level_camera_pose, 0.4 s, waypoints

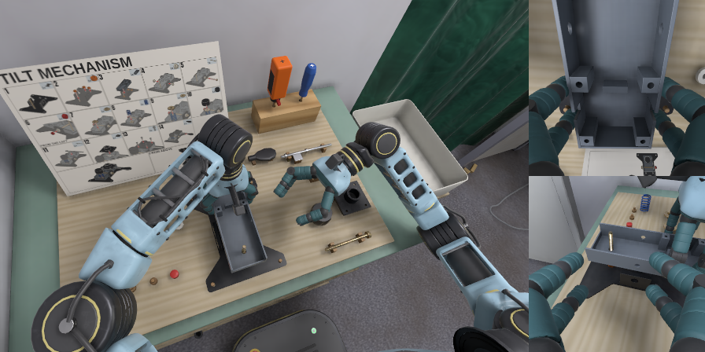R 117 542 230, -75 43 -51, -57 0 82, 59, tips 19 -38 131, 19 37 131, -19 38 131, -19 -38 131. L -21 602 266, 1 100 -2, -94 0 -34, 71, tips 19 42 131, 19 -45 131, -19 -45 131, -19 42 131. Base. Camera 692, 9 87 48, 99 -11 0
R529636307425543449443500582059t500500500i500500500m500500500r500500500 L495651316501600498406500466071t500500500i500500500m500500500r500500500 B500500500

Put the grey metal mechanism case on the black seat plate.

R529636307425543449443500582060r500499500 L495657316501600498406500467057t500474496i500539493m500539493r500462492
